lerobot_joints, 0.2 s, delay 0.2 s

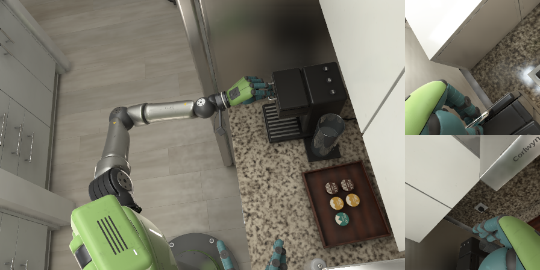R joints 104 58 -32 137 83 -82 152, 344 -114 1480, 37 93 -6, 90 -38 -21, 96, tips 15 -12 123, 21 106 124, 4 106 125, -13 107 122, -28 104 102. L joints 20 62 -17 113 -17 -18 77, 628 333 1170, 89 -14 -43, -41 13 -90, 0, tips 15 -39 125, 24 -53 126, 7 -54 126, -10 -40 67, -21 -39 60. Camera 327 -192 2213, 3 42 -91, 91 -39 -15
{"right_j1.pos": 104.1, "right_j2.pos": 57.7, "right_j3.pos": -32.3, "right_j4.pos": 136.9, "right_j5.pos": 82.9, "right_j6.pos": -82.0, "right_j7.pos": 152.5, "right_grip.pos": 100, "right_thumb_x.pos": 14.9, "right_thumb_y.pos": -12.0, "right_thumb_z.pos": 123.1, "right_index_x.pos": 21.1, "right_index_y.pos": 105.6, "right_index_z.pos": 124.2, "right_middle_x.pos": 3.9, "right_middle_y.pos": 106.3, "right_middle_z.pos": 125.3, "right_ring_x.pos": -12.6, "right_ring_y.pos": 106.7, "right_ring_z.pos": 121.6, "right_little_x.pos": -28.2, "right_little_y.pos": 104.3, "right_little_z.pos": 102.2, "left_j1.pos": 19.6, "left_j2.pos": 62.2, "left_j3.pos": -17.3, "left_j4.pos": 113.2, "left_j5.pos": -17.4, "left_j6.pos": -17.6, "left_j7.pos": 77.2, "left_grip.pos": 0, "left_thumb_x.pos": 15.3, "left_thumb_y.pos": -38.7, "left_thumb_z.pos": 124.6, "left_index_x.pos": 24.3, "left_index_y.pos": -53.2, "left_index_z.pos": 126.3, "left_middle_x.pos": 6.6, "left_middle_y.pos": -54.2, "left_middle_z.pos": 125.6, "left_ring_x.pos": -9.7, "left_ring_y.pos": -40.3, "left_ring_z.pos": 66.5, "left_little_x.pos": -21.3, "left_little_y.pos": -39.1, "left_little_z.pos": 59.9}

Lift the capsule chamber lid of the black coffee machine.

{"right_j1.pos": 104.1, "right_j2.pos": 57.7, "right_j3.pos": -32.3, "right_j4.pos": 136.9, "right_j5.pos": 83.0, "right_j6.pos": -82.0, "right_j7.pos": 152.5, "right_grip.pos": 100, "right_thumb_x.pos": 14.9, "right_thumb_y.pos": -12.0, "right_thumb_z.pos": 123.1, "right_index_x.pos": 21.1, "right_index_y.pos": 105.6, "right_index_z.pos": 124.3, "right_middle_x.pos": 3.9, "right_middle_y.pos": 106.3, "right_middle_z.pos": 125.3, "right_ring_x.pos": -12.6, "right_ring_y.pos": 106.7, "right_ring_z.pos": 121.6, "right_little_x.pos": -28.2, "right_little_y.pos": 104.3, "right_little_z.pos": 102.2, "left_j1.pos": 20.4, "left_j2.pos": 62.6, "left_j3.pos": -17.8, "left_j4.pos": 113.3, "left_j5.pos": -16.8, "left_j6.pos": -17.9, "left_j7.pos": 77.1, "left_grip.pos": 0, "left_thumb_x.pos": 18.7, "left_thumb_y.pos": -67.9, "left_thumb_z.pos": 110.1, "left_index_x.pos": 19.5, "left_index_y.pos": -36.4, "left_index_z.pos": 118.4, "left_middle_x.pos": 5.0, "left_middle_y.pos": -40.0, "left_middle_z.pos": 117.7, "left_ring_x.pos": -9.7, "left_ring_y.pos": -40.3, "left_ring_z.pos": 63.5, "left_little_x.pos": -20.8, "left_little_y.pos": -39.1, "left_little_z.pos": 56.9}
